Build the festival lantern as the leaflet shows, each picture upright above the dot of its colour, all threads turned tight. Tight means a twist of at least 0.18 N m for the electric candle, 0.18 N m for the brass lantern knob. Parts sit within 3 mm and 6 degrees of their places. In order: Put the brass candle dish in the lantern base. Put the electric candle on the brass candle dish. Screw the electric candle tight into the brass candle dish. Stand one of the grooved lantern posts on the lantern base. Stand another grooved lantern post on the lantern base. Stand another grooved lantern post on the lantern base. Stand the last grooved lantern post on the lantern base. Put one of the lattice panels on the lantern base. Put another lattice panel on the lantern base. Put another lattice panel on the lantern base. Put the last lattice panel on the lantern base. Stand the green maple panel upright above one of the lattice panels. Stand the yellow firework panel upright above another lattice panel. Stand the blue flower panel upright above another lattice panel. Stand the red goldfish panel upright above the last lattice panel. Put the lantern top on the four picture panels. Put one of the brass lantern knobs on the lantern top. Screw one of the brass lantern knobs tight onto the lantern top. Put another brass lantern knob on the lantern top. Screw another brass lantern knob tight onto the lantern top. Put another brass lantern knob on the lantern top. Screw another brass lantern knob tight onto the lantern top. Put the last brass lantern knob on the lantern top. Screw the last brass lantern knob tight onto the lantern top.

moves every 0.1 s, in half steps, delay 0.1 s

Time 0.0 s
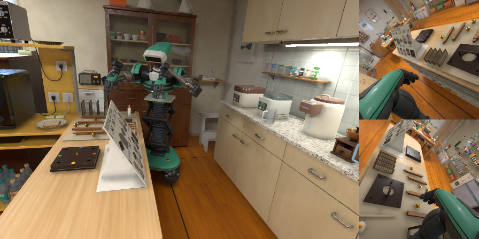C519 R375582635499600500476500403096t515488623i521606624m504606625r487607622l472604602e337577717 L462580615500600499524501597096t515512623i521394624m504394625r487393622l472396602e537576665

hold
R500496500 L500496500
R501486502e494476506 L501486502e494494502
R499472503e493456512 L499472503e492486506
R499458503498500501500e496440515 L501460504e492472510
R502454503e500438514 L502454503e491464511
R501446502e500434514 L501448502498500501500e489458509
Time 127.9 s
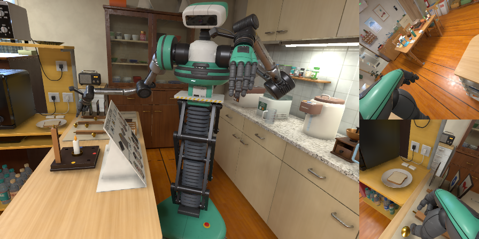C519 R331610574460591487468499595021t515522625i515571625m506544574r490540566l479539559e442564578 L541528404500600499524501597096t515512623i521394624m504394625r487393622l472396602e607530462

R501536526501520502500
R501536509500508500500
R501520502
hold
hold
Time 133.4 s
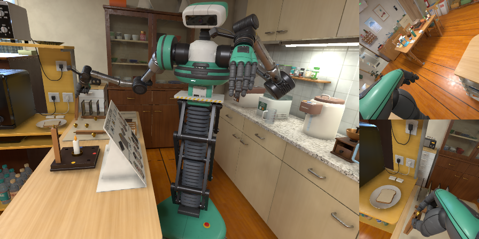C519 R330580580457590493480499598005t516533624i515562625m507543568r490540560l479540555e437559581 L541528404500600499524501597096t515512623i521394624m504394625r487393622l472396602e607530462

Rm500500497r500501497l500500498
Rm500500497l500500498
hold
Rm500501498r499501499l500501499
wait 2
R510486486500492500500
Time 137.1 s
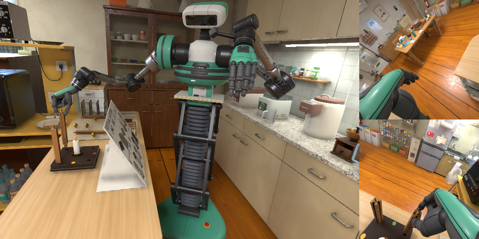C519 R364578475503595469403495475005t516534624i517562625m507545562r490543556l478542550e426553570 L541527404500600499524501597096t515512623i521394624m504394625r487393622l472396602e607530462

R500504500
R501508502m500500501
R502510503
R502508503
R501510502501500502500
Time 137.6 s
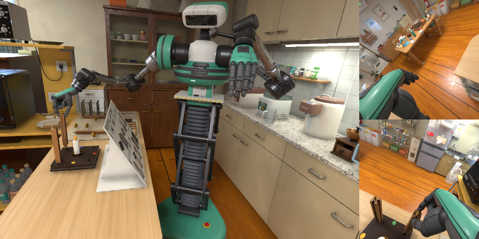C519 R364580475503595468403495476006t516533624i515562625m507545562r490543556l478542550e426554571 L541528404500600499524501597096t515512623i521394624m504394625r487393622l472396602e607530462

R501510502
R501510502
R500510500
R500510500
R500510500
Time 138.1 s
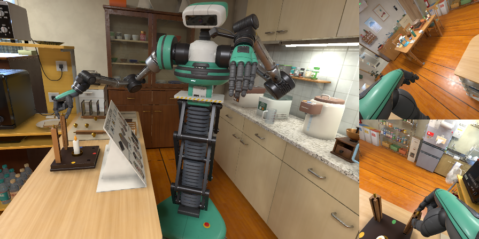C519 R364582475503595469403495476006t516533624i515562625m507545562r490543556l478542550e427555571 L541528404500600499524501597096t515512623i521394624m504394625r487393622l472396602e607530462

R500498500t502519493i503481493
R500498500
hold
hold
hold
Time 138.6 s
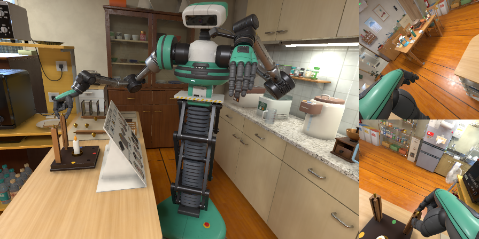C519 R364582475503595469403495476005t516533624i515562625m507545562r490543556l478542550e427555571 L541528403500600499524501597096t515512623i521394624m504394625r487393622l472396602e607530462

hold
R501484502t501514496i503486496
R500474500i502486496
R498480501
R500492500
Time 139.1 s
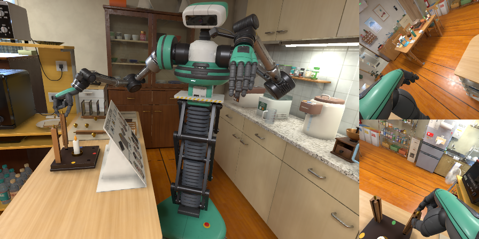C519 R364579475502595469403494476006t516533624i515562625m507545563r490543556l478542550e427554571 L541528404500600499524501597096t515512623i521394624m504394625r487393622l472396602e607530462

hold
hold
hold
R500500500
R500504500500498500500
R500508500
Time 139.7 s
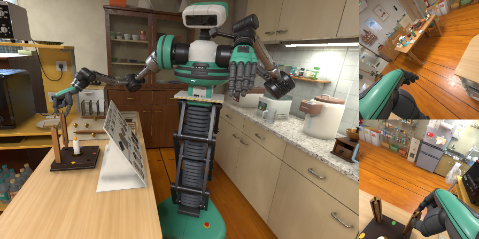C519 R364579475503595469403495475006t516533624i515562625m507545563r490543556l478542550e426554571 L541528404500600499524501597096t515512623i521394624m504394625r487393622l472396602e607530462

R501512502
R501510502
R500510500
R500510500
R500510500
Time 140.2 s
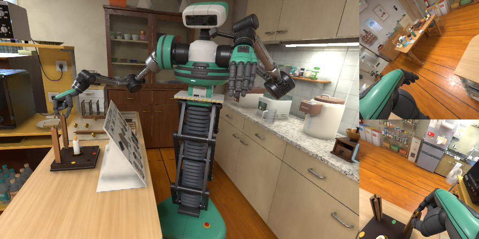C519 R364582475503595469403495475006t516533624i515562625m507545563r490543556l478542550e427555571 L541528404500600499524501597096t515512623i521394624m504394625r487393622l472396602e607530462

R500510500
R500510500
R500510500
R501510502
R501512502
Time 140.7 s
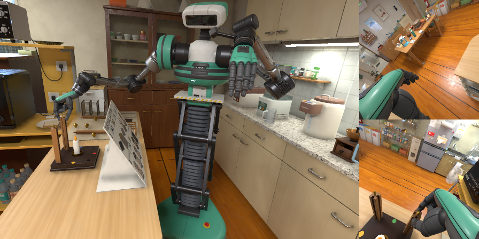C519 R364584475503595469403495475006t516533624i515562625m507545563r490543556l478542550e428555571 L541528404500600499524501597096t515512623i521394624m504394625r487393622l472396602e607530462

R500512500
R500510500
hold
Rt500514496i503485495
R500500500t500517494i503482493
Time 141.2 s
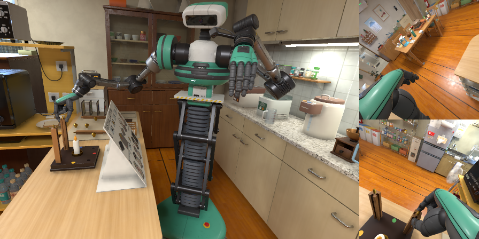C519 R364586476503595469403494475006t516533624i515562625m507545563r490543556l478542550e429556571 L542528404500600499524501597096t515512623i521394624m504394625r487393622l472396602e607530462

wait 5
Rt500509497i501491497
Rt501500500i500499500
Rt500499500i500501500
Rt500499500i500501500
Rt500498500i500502500
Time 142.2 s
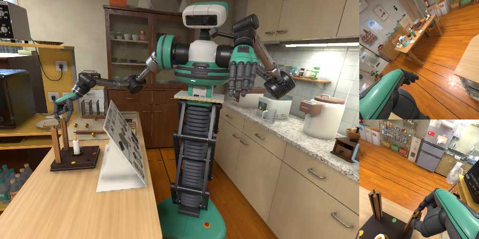C519 R364586476503595469403495475008t516531625i515563625m507545563r490543556l478542550e428556571 L541528404500600499524501597096t515512623i521394624m504394625r487393622l472396602e607530462

Rt500498500i500502500
Rt500493500i500506500m500498503r500499504l501498502
Rt500494500i500504500m500499504r500499503l501498505
Rm500500506r500498507
Rm499500506r500499504l500501504
Rm499500506l500500504
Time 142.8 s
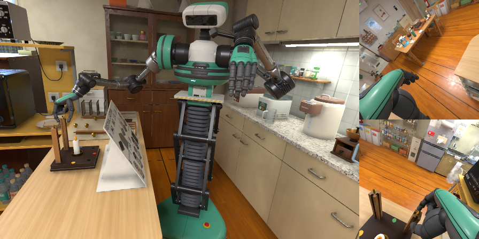C519 R364586475503595469403495475017t516524625i515569625m507544568r490541561l479540555e428556571 L541528404500600499524501597096t515512623i521394624m504394625r487393622l472396602e607530462

Rm500499504r500500502l500499504
Rm500500503r500500502
Rm500500502r500500502
Rr500500502
R501494512502502499500t500498500i500502500l501500500
R501488531503510501500
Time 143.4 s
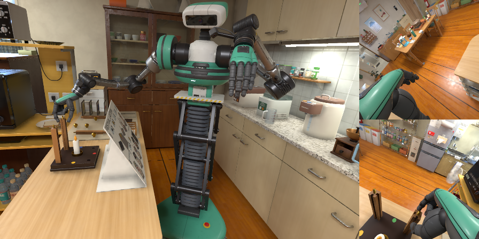C519 R364586476503595469403495475018t516524625i515570625m506543574r490541565l478539559e429556571 L541528403500600499524501597096t515512623i521394624m504394625r487393622l472396602e607530462

R500492558504520499500
R497506586506530501500
R495518604507536500500
R497522610507538500500
R497522610509538499500e543510543
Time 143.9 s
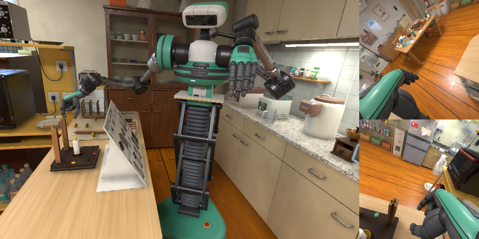C519 R363587495496596473400495497020t515522625i515571625m506544574r490541566l479539559e435559578 L541528404500600499524501597096t515512623i521394624m504394625r487393622l472396602e607530462

R497524610509538499500e541506540
R497524610508538497500e539506534
R497524610508540497500e539506529
R497524610508540497500
R496522609508538497500
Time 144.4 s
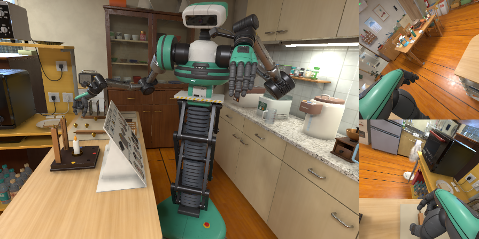C519 R362593523490598481405496530020t515522625i515571625m506544574r490541566l479539559e446561588 L541528404500600499524501597096t515512623i521394624m504394625r487393622l472396602e607530462

R496522609507538496500
R497524610508538494500e526500517
R496524609507538496500e521498517
R496522609507538496500e519498514
R496522609506540494500e516500509
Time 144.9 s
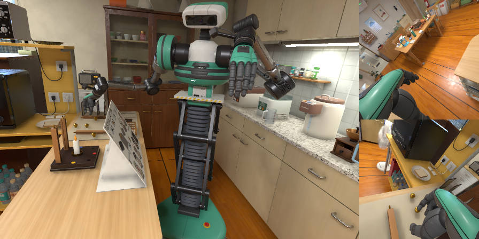C519 R360599551488599489420497560020t515522625i515571625m506544574r490541566l479539559e454562593 L541528404500600499524501597096t515512623i521394624m504394625r487393622l472396602e607530462

R497522608506538494500e511500505
R496522606506538494500e506500506
R497522608506538494500e502498503
R496522609504538495500e497496502
R496522609504538495500e491494501
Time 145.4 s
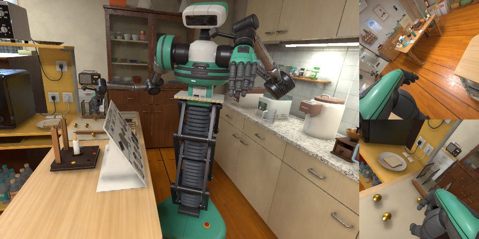C519 R359605582492600497447498585020t515522625i515571625m506544574r490541566l479539559e457561595 L541527404500600499524501597096t515512623i521394624m504394625r487393622l472396602e607530462

R496524609503538493500e483494499
R495522607504538492500e477492498
R495522604503538493500e472490497
R494522603503536493500e466486496
R497528582502528496500
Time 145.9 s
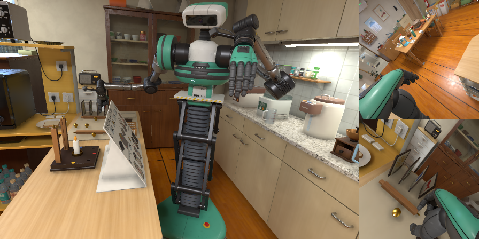C519 R358611610497600500478499598020t515522625i515571625m506544574r490541566l479539559e451559595 L541528404500600499524501597096t515512623i521394624m504394625r487393622l472396602e607530462

R498536544502516499500
R500532514
R498516501
hold
hold
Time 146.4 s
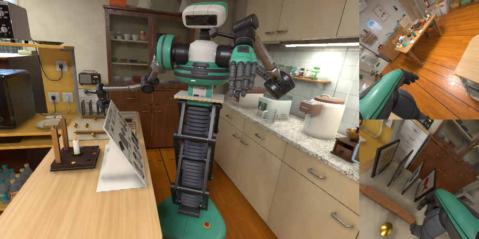C519 R357617616498600501485499599020t515522625i515571625m506544574r490541566l479539559e448559593 L541528404500600499524501597096t515512623i521394624m504394625r487393622l472396602e607530462

hold
R500522500
R502544499
R502550499
R500540500
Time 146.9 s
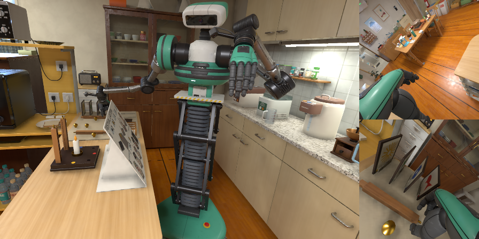C519 R357623616498600501485499599020t515522625i515571625m506544574r490541566l479539559e447559592 L541528404500600499524501597096t515512623i521394624m504394625r487393622l472396602e607530462

R500522500
hold
hold
hold
hold
R499502503
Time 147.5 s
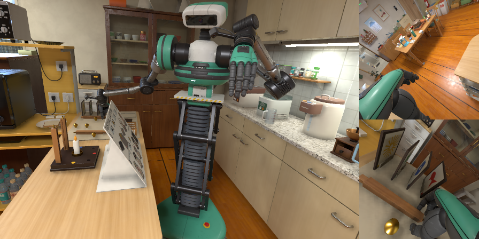C519 R357627616498600501485499599020t515522625i515571625m506544574r490541566l479539559e447560590 L541528404500600499524501597096t515512623i521394624m504394625r487393622l472396602e607530462

R498504504t500504500i500498500
R499504503t500506500i500495500
hold
Rt500505500i500495500
Rt500505500i500495500
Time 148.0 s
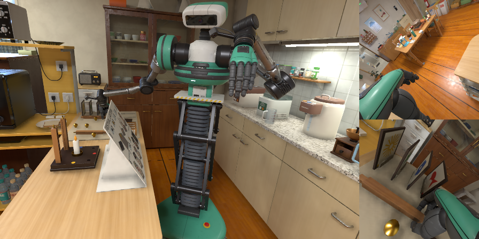C519 R357627617498600501485499599013t516527625i516567625m506544574r490541566l479539559e446560590 L541528404500600499524501597096t515512623i521394624m504394625r487393622l472396602e607530462

Ri500495500
Rt499504500i500495500
Rt500501500i500499500
R500496500t500503499i500497499m500500499r500500499l500500499
R500474500m500500498r500500498l500501498
R498446501t500505499i500495499m500500497
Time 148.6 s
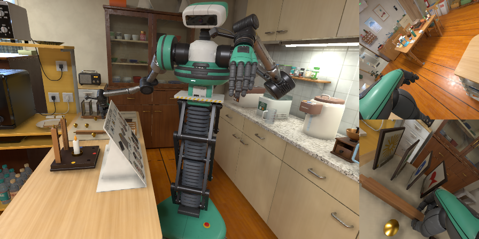C519 R357627617498600501485499599008t515531625i515563626m506544574r490541565l479539559e446560590 L541528404500600499524501597096t515512623i521394624m504394625r487393622l472396602e607530462

R498424501r500500498
R498416501e505484526
R498412501
R498412501
R497412499
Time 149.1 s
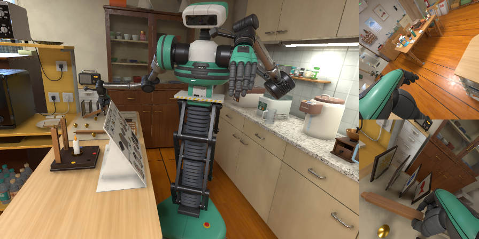C519 R357609617498600501485499599007t515531625i515562626m506544571r490541563l479540557e449557595 L541527404500600499524501597096t515512623i521394624m504394625r487393622l472396602e607530462

R497412499
R498412501
R500416500
R500428500500502500500e488478515
R500446500
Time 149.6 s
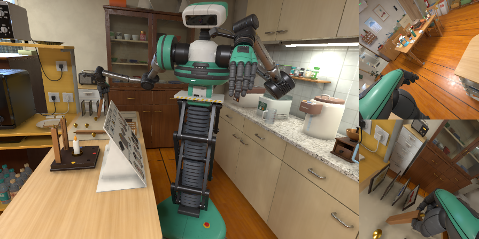C519 R357587617498600501485499599007t515531625i515562626m506544571r490541563l479540557e447553599 L541528404500600499524501597096t515512623i521394624m504394625r487393622l472396602e607530462

R498472501
hold
R500500500
hold
Rt501507498i501493498m500500499l500500499
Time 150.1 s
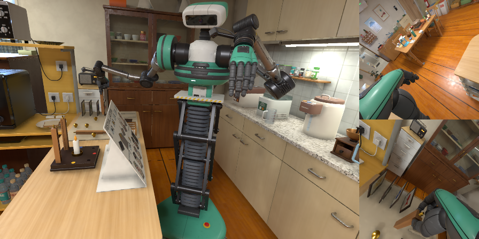C519 R357580616498600501486499599007t515531625i515562626m506544571r490541563l479540557e446551600 L541528404500600499524501597096t515512623i521394624m504394625r487393622l472396602e607530462

Rt502517495i503484495m500500498r500500499
R500498500t503528489i505474489m500500497r500501498l500500498
Rt504533485i506468484m500500497r500500497l501501498
Rm500500497r500500497l501501498
Rm500500497r500500497l501501498
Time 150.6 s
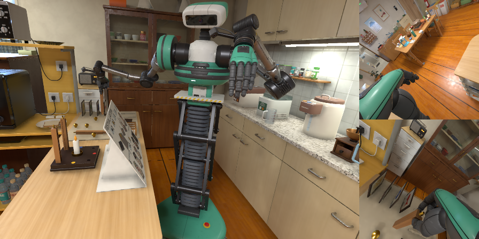C519 R357580616498600501486499599004t515533624i515561626m506544568r490541561l478540555e446551600 L541528404500600499524501597096t515512623i521394624m504394625r487393622l472396602e607530462

Rm500500497l500500498
R501498497500498500500m500500497r500501498l500500498
R506488479500494500500
R511478459500488500500m500501498r500501498l500501498
R519480427500480500500
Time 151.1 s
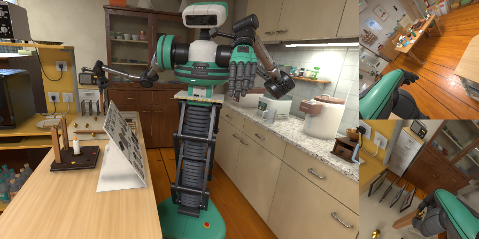C519 R358578614498600501483498599004t516534624i516561626m507544564r490542557l479541552e447551601 L541527404500600499524501597096t515512623i521394624m504394625r487393622l472396602e607530462

R525490404502472499500
R528496390502468499500t504531486r499501499e518514498
R529498389499468498500e513510498
R529498389499468498500
R528498390499468498500
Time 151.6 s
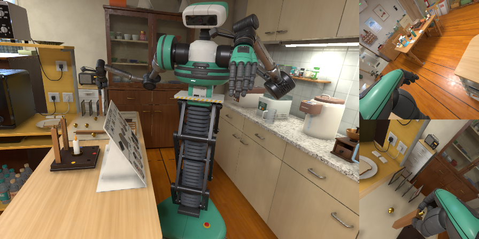C519 R364576592498600502462497592004t516534624i516561626m507545563r490543556l478542551e451554600 L541528403500600499524501597096t515512623i521394624m504394625r487393622l472396602e607530462

R527498388499468498500
R528498387499468498500e489504488
R528498387500468500500e483500489
R528498387500468500500e478500486
R528498387500468500500e474502479
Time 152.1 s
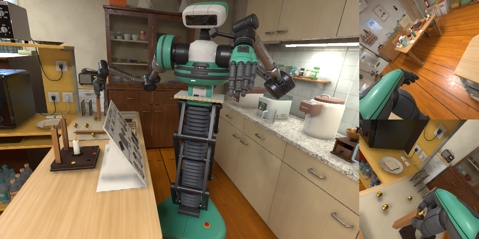C519 R372576560497600502435496576004t516534624i516561626m507545563r490543556l478542551e448556596 L541528404500600499524501597096t515512623i521394624m504394625r487393622l472396602e607530462

R527496388499468498500e469500475
R527496388499466498500e464500471
R528496387500466500500e461500466
R529498389500468500500e458498463
R529496389500468500500e457494457
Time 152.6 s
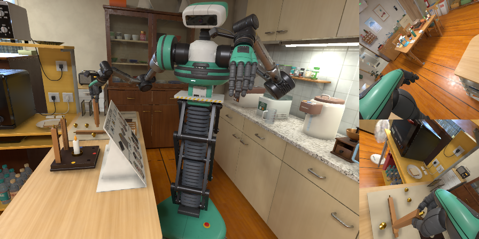C519 R379576535497600502418496557004t516534624i516561626m507545563r490543556l478542551e441556590 L541528404500600499524501597096t515512623i521394624m504394625r487393622l472396602e607530462

R528496387500468500500e454492453
R528498387498468501500e454492446
R527498388497468499500e457492442
R529498389499468498500e461490437
R528496387499468498500e463488433
